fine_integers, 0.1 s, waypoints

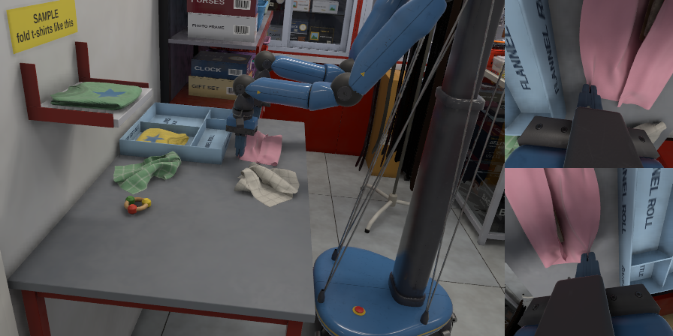R 541 -101 887, 10 0 -100, 99 1 10, 2. L 569 80 842, 1 0 -100, -99 17 -1, 2. Base. Camera 448 1448 1443, 5 -90 -43, -99 -9 7
54075,-10146,88658,21648,21761,1094,175,56935,8049,84203,-20177,24008,-103,192,0,0,0

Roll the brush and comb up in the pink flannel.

53926,-10197,88771,21592,21703,1216,0,56650,8323,85413,-20490,23544,-296,0,-75,-30,-2
